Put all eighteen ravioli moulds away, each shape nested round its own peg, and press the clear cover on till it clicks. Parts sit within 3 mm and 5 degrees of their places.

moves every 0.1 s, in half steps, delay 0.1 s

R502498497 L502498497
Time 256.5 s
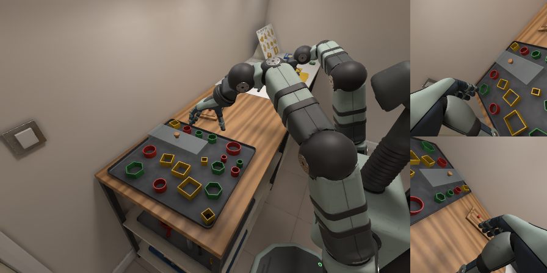C539 R572609467500600499412501547081t513490603i518589604m503590605r489590602e604560395 L501593384500600501588500453081t513510603i518411604m503411605r489410602e553563317

R500492497 L502494497
R500478497e499482502 L502480497e499484502
R502462497e499464502 L500462497e499466502
R502450497e499454502 L500448497e499456504
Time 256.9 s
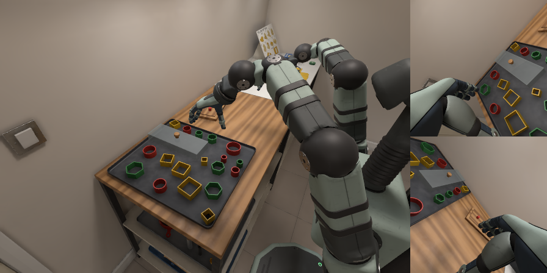C539 R572604468500600499412501547081t513490603i518589604m503590605r489590602e604556395 L501589384501600501588500453081t513510603i518411604m503411605r489410602e554560317

R501446496e502454501 L501446496e502458507
R500450497e500456503 L501450496e501458506
R501460498e496458502 L501460498e496458499
R501476498e492468501 L501478498e491466493
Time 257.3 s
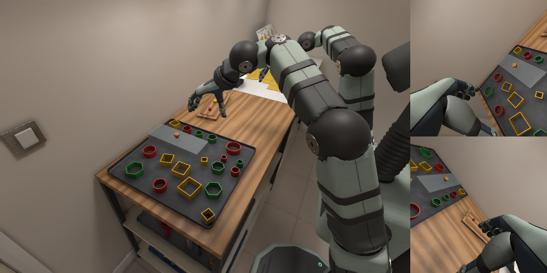C539 R572594467500600499412501547081t513490603i518589604m503590605r489590602e604547395 L501579384500600501588500453081t513510603i518411604m503411605r489410602e554551318

hold
hold
hold
hold
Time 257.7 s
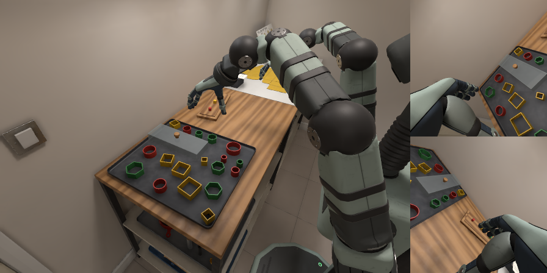C539 R572594467500600499412501547081t513490603i518589604m503590605r489590602e603545395 L500578384501600501588500453081t513510603i518411604m503411605r489410602e553548317

hold
B499498503
R501498496 B496492511
B491483522
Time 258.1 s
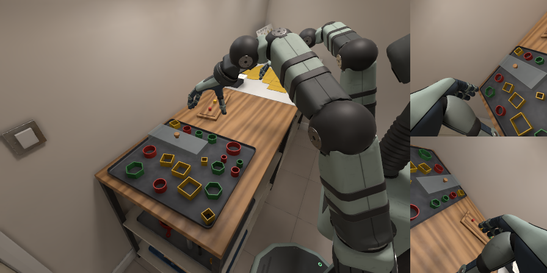C539 R571594467501600500411501546081t513490603i518589604m503590605r489590602e604545396 L501578383501600501589500454081t513510603i518411604m503411605r489410602e554548317

B487473533
B483465544
B480457554
B477450562
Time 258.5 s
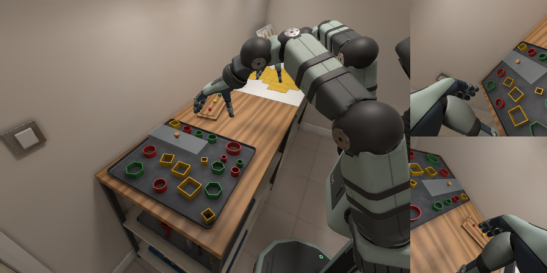C539 R568593469500600500406500535081t513490603i518589604m503590605r489590602e609545402 L508578378500600501594500465081t513510603i518411604m503411605r489410602e569548318

B475445569
B474440574
B473437579
B472435582
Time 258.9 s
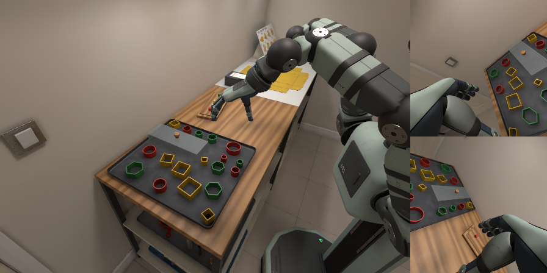C539 R561593473501600500401501515081t513490603i518589604m503590605r489590602e614545416 L521578370500600501599500485081t513510603i518411604m503411605r489410602e593548325

B471434582
B471434581
B472436579
B474440576
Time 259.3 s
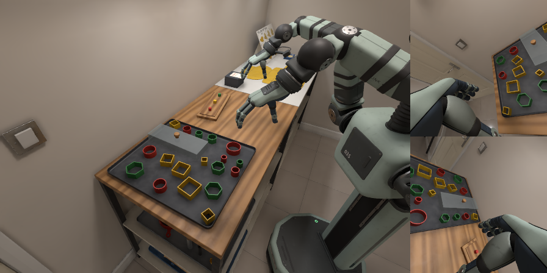C539 R553594474501600500400501494081t513490603i518589604m503590605r489590602e617545428 L536578366500600501600500506081t513510603i518411604m503411605r489410602e613548334

B476445570
B478450563
B480457554
B483464545
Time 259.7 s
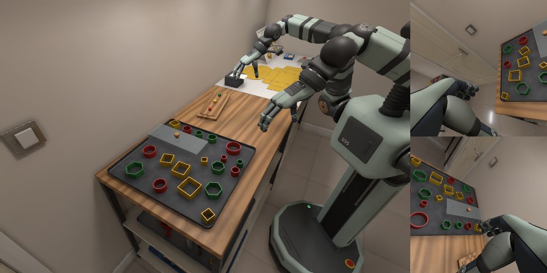C539 R544594474501600500404501473081t513490603i518589604m503590605r489590602e617545444 L550578365500600501596500527081t513510603i518411604m503411605r489410602e635548352

B487473534
B491481524
B495491512
hold
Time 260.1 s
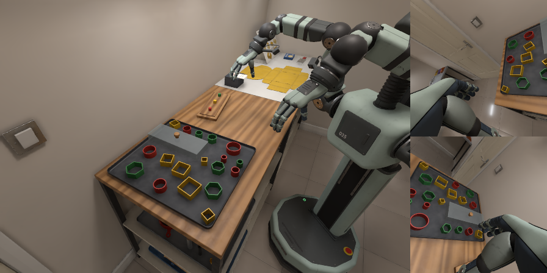C539 R541594474501600500406501465081t513490603i518589604m503590605r489590602e616545449 L556578365500600501594500535081t513510603i518411604m503411605r489410602e641548359

hold
hold
hold
hold
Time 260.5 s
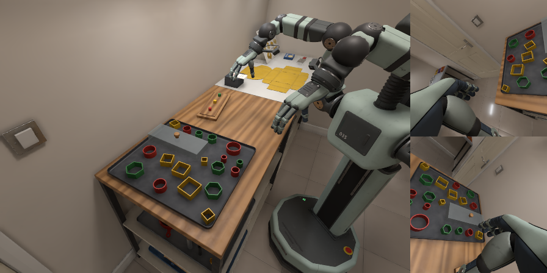C539 R541594473501600500406501465081t513490603i518589604m503590605r489590602e616545449 L556578364500600501594500534081t513510603i518411604m503411605r489410602e641548359

hold
hold
hold
hold
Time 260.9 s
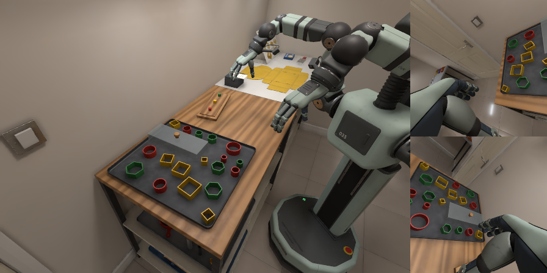C539 R541594474501600500406501465081t513490603i518589604m503590605r489590602e616545449 L556578365500600501594500534081t513510603i518411604m503411605r489410602e641548359

Rr500498500
Ri501500500m501500500r500479500
Ri502500500r501454487
Rm502500500r502450465
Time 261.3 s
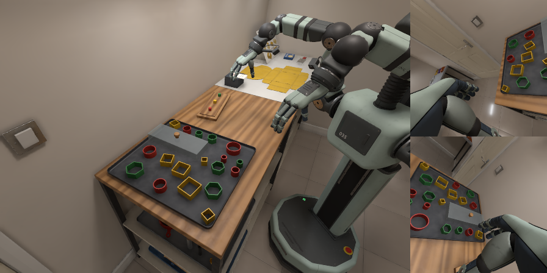C539 R542594474501600500406501465081t513490603i519589604m504590605r490566601e616545449 L556578365500600501594500534081t513510603i518411604m503411605r489410602e641548359

Rr502467455
Rr501490469
Rr501499486
Rr500500495
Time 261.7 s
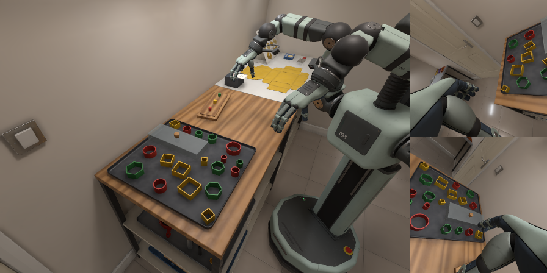C539 R541594474501600500406501465081t513489603i520589604m505590605r491534558e616545449 L556578365500600501594500534081t513510603i518411604m503411605r489410602e641548359

hold
Re507496508
R503498500e517492514
R502500497t500502501i500495501m500498500e516492512
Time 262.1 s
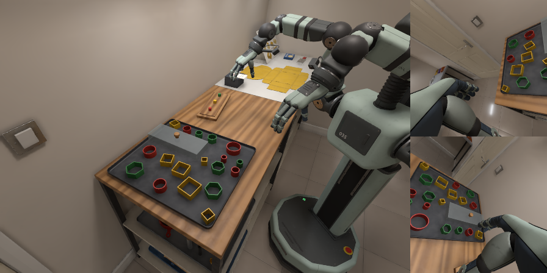C539 R541594474501600500406501465081t513489603i520589604m505590605r491534555e617545449 L556578365500600501594500534081t513510603i518411604m503411605r489410602e641548359

R494506485500502500500t500505501i500492501m500494500e498502493
R482516471500504500500t500508501i500490501m500491500
R474532462500506500500t500510501i500490500m500490500
R472546461500508500500t500511500i500490500m500490500
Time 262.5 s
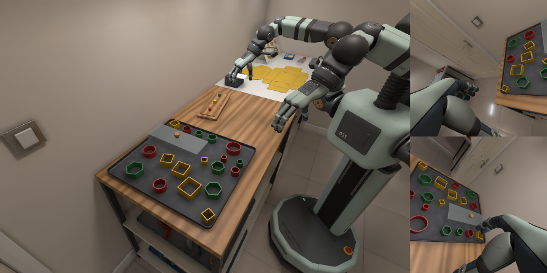C539 R538597469501600500405501468069t513498605i520578606m505581605r491534555e616545447 L556578365500600501594500534081t513510603i518411604m503411605r489410602e641548359

R471558459502510501500t500511500i500489500m500489500
R468566453500510503500t500511500i500489500m500489500
R460564441499512502500t500511500i500496500m500489500
R450554431500512500500t500504500i500496500m500495500
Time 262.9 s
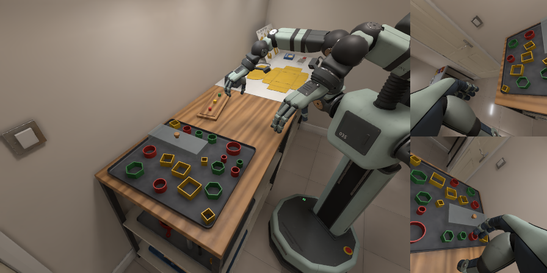C539 R532609461500600500403500474046t513509605i520566606m505569605r491534555e613549440 L556578365500600501594500534081t513510603i518411604m503411605r489410602e641548359

R440534421500512500500t500503500m500496500e478524470
R436518412502512501500t500499500i500499500m500499500e484518482
R435514411500514503500t500508499i500496499m500495499r500500499e481514492
R436522412499514502500t500501500i500499500m500499500r500500501e471516498
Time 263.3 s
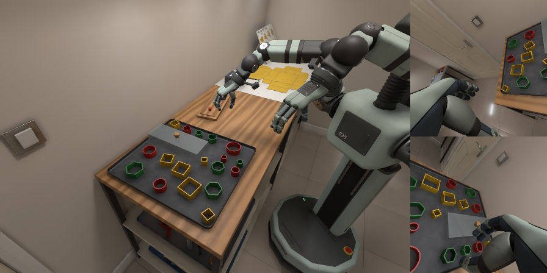C539 R517617442501600500401501484037t513514605i520563605m505563605r491534555e607555433 L556578365500600501594500534081t513510603i518411604m503411605r489410602e642548359

R438532417499514502500t500503500i500498500m500498500r500500501e462524501
R440544421499512502500t500499500i500501500m500501500e455536490
R445562427500512503500e450546486
R454576436500512503500m500501500
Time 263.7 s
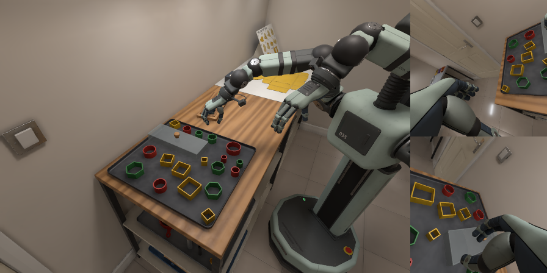C539 R504626425501600500400501493034t513516604i520563605m505563605r491534556e598561432 L556578365500600501594500534081t513510603i518411604m503411605r489410602e642548359

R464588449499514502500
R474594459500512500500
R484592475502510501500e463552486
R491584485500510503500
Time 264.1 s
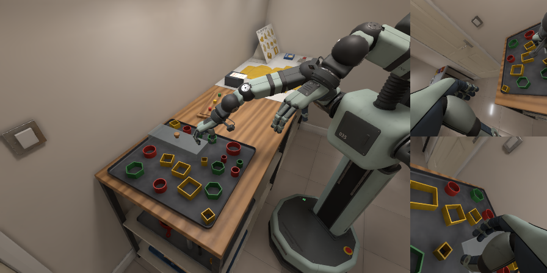C539 R498643417501600500400501502035t513516604i520563605m505563605r491534556e592570428 L556578365500600501594500534081t513510603i518411604m503411605r489410602e642548359

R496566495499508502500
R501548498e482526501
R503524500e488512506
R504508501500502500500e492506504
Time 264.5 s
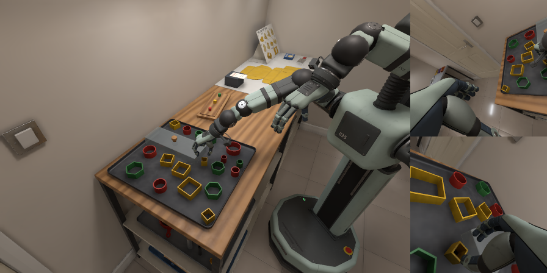C539 R497656415500600500400500506035t513516604i520563605m505563605r491534556e587577426 L556578365500600501594500534081t513510603i518411604m503411605r489410602e642548359

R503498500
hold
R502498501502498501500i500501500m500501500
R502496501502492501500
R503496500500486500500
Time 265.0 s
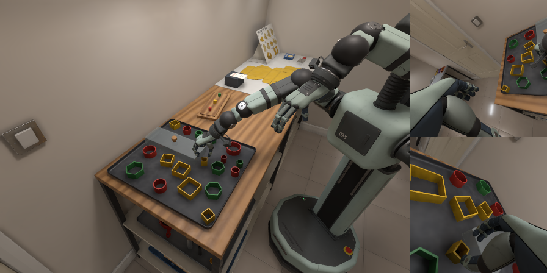C539 R497656415500600500400500506035t513516604i520563605m505563605r491534556e586577427 L556578365500600501594500534081t513510603i518411604m503411605r489410602e642548359

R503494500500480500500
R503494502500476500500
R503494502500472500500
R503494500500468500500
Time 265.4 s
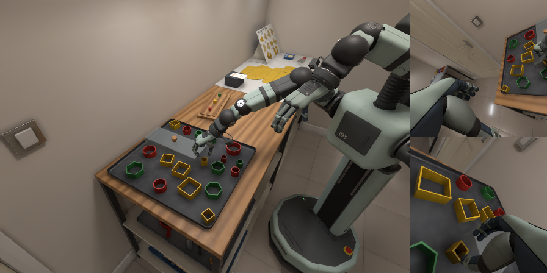C539 R497656415500600500400500491036t513516604i520564605m505564605r491534556e585576430 L556578365500600501594500534081t513510603i518411604m503411605r489410602e642548359

R503494500500464500500
R502492501500462500500
R502492501500462500500
R503492500500460500500
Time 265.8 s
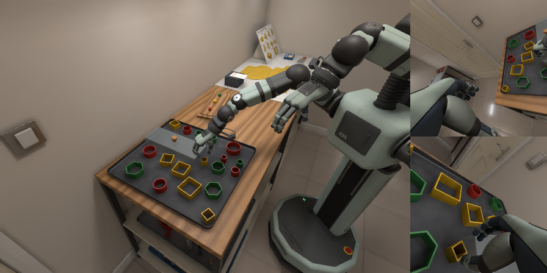C539 R497654415500600501406500465036t513516604i520564605m505564605r491534556e583575436 L556578365500600501594500534081t513510603i518411604m503411605r489410602e642548359

R503492500500460500500
R504494501500460500500
R504494501500462500500
R506494499500462500500
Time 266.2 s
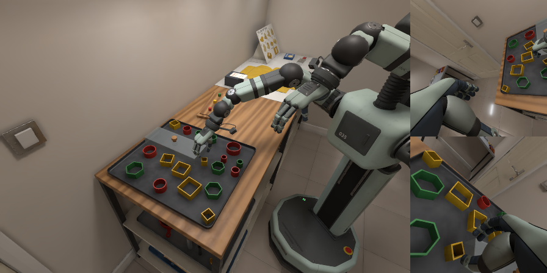C539 R497653415500600501420500440036t513516604i520564605m505564605r491534556e579578442 L556578365500600501594500534081t513510603i518411604m503411605r489410602e642548359

R506498499498460499500
R506502499498460499500
R506504499500460500500
R504504498500460500500
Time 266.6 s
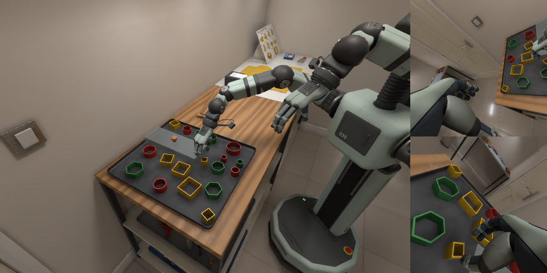C539 R497653415500600500438500422036t513516604i520564605m505564605r491534556e575582448 L556578365500600501594500534081t513510603i518411604m503411605r489410602e642548359

R504504498500460500500
R506506499500462500500
R507506498500462500500
R503504500500462500500
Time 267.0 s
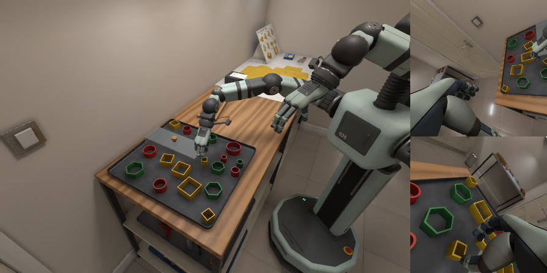C539 R497655415500600500466500406036t513516604i520564605m505564605r491534556e567599457 L556578365500600501594500534081t513510603i518411604m503411605r489410602e642548359

R502502504500466500500
R505502504500470500500
R510504497500478500500
R510508497500486500500
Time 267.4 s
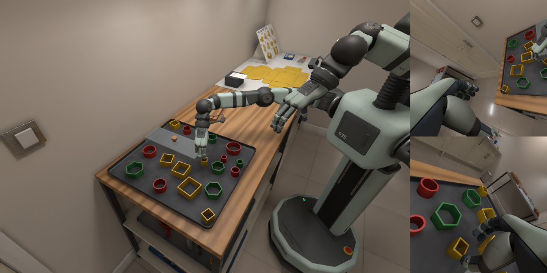C539 R497656416500600500489500401036t513516604i520564605m505564605r491534556e566611458 L556578365500600501594500534081t513510603i518411604m503411605r489410602e642548359

R507504498500492500500
hold
hold
R507498498
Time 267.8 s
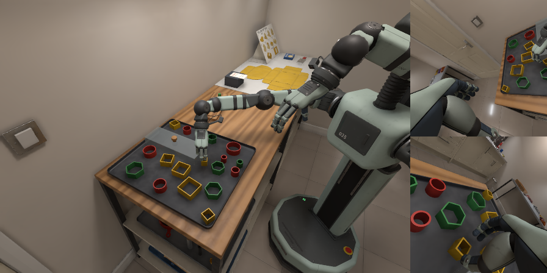C539 R497657416501600500494500400036t513516604i520564605m505564605r491534556e566612457 L556578365500600501594500534081t513510603i518411604m503411605r489410602e642548359

hold
hold
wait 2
R507500498
R508506499
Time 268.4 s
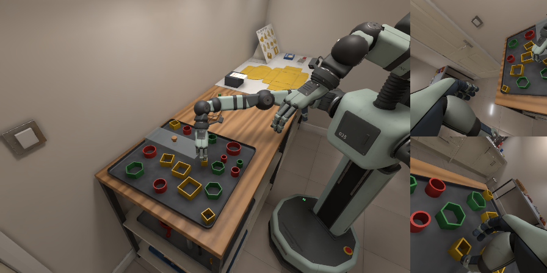C539 R497657415500600500494500400036t513516604i520564605m505564605r491534556e566612457 L556578365500600501594500534081t513510603i518411604m503411605r489410602e642548359

R508518499
R507528501t500501500i500499500m500499500
R506532499t500505500i500496500m500495500
R506530499
